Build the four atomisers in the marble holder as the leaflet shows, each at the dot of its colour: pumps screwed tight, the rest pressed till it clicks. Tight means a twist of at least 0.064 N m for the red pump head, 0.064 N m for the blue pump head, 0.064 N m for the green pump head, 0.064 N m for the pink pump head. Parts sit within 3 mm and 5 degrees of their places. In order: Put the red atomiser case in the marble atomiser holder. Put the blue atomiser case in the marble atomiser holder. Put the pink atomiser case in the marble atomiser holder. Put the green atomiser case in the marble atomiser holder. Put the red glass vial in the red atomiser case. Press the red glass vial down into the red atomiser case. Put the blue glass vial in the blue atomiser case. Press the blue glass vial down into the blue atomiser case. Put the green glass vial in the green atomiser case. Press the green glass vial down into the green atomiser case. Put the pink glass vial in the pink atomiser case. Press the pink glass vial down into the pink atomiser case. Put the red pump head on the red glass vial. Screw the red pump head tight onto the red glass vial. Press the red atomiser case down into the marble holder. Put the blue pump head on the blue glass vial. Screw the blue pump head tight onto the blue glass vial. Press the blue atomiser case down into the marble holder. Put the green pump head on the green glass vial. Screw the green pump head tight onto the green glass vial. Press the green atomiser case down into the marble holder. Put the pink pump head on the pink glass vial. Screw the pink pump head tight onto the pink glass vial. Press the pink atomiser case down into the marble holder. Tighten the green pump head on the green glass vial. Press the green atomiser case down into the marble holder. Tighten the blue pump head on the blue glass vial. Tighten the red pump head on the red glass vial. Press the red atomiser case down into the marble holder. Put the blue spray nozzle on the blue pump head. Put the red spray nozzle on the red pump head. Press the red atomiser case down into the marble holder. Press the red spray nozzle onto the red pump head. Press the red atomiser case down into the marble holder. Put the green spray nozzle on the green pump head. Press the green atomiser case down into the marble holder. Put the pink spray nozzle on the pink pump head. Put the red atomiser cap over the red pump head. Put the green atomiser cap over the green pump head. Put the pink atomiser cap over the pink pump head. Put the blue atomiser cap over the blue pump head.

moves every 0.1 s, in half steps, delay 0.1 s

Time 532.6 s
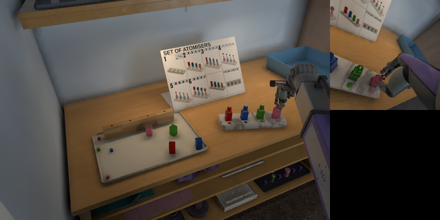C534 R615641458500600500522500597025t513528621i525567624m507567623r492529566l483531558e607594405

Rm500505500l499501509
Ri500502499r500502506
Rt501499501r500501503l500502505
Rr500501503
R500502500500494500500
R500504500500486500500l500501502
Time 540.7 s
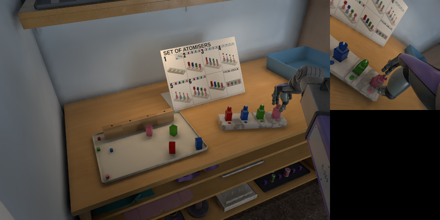C534 R614643458503600503496497600037t515522622i524573623m507573623r491531578l482532570e611596405

R448454499498472501500
R431484501495464503500
R429498500495462503500
R442508500497468503500
R459514498499478502500
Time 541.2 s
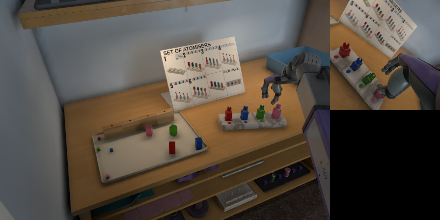C534 R600633458501600500472500596036t515522622i524573623m507573623r491531578l482532570e607587407

R477512500499488502500
hold
R498500499499498502500
hold
hold
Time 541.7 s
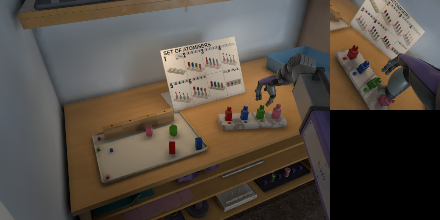C534 R596635458500600500464500593036t515522622i524573623m507573623r491531578l482532570e605589409

hold
R501510498i500501500m500498500
R502520499t500504500i500497500m500496500
R502526499i500496500
R502524499
R501520498501500498500t501505499i500499500m500497499r500500499l501500500
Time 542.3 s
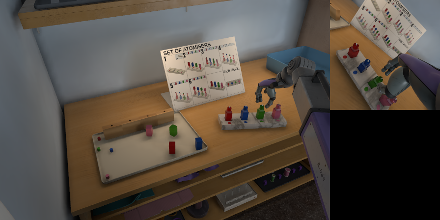C534 R597638458500600500464500593032t515524622i524572623m507570623r491531578l482532570e605592409

R500514500t501500500m499500500r499500500
R498508499t500499500i500499500r499500500
Ri500499500m500501500r499500500
Rr501500500
Rr501500500
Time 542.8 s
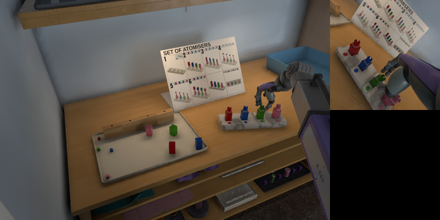C534 R597642458500600500464500593028t515526622i523569623m506569623r491531578l482532570e605594409

hold
Rt500503500i500498500m500497500
Rt500504500i500496500m500495500
Rt500504500
Rt500504500i500496500m500495500
Rt500504500i500496500m500495500
Ri500496499m500495500
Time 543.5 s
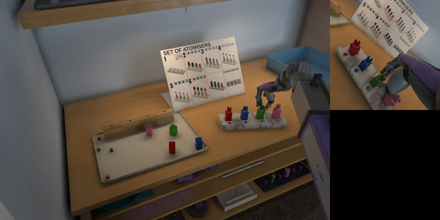C534 R597642458500600500464500593019t515530622i523565623m506564623r492531579l482532570e605594409

Rt500504500i500496499m500495500
Rt500504500i500497499m500498500
Rt499500500i500502501
Rt501510496i499499499m499494497r500499498l500500499
Rt502520492i498493498m499489495r500499496l501499497
Rt503527487i498488496m499485492l502499496
Rr500499496l502499496
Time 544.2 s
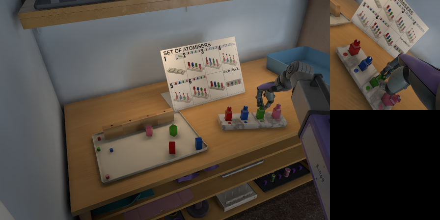C534 R597642458500600500464500593011t516535621i523561622m506559623r492531577l482532569e605594409

Ri499488497r500499496l502499496
Rr500499496l501499496
Rr500499496l501499496
Rr500499496
Rm499486494r500499496l500500498
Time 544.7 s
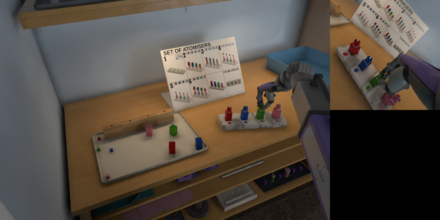C534 R597642458500600500464500593009t516536621i524560622m506558622r492530572l484530563e605594409

R498498499500504500500r500499496l500500498
R500498500500510500500
R501498498500516500500i497487496m500489494r500499496l500501499
R501500498500524500500
R501500498500530500500t501523489i497485495r500500497l500501499
